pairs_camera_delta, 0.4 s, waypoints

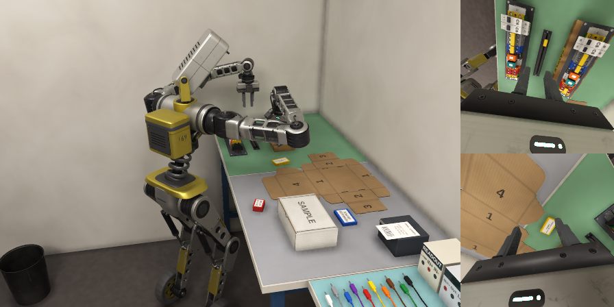R 220 -67 1774, 4 90 44, -87 -18 45, 69. L 94 -259 2097, 3 90 43, 99 -9 13, 29. Base. Camera 896, -4 -90 -44

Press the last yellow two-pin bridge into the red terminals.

R: position x=+0 y=+0 z=+0 | L: position x=+19 y=+68 z=+73 rotation rx=+0.5 ry=+0.1 rz=-0.2 | base forward=+0 left=+0 turn_left=+0.0
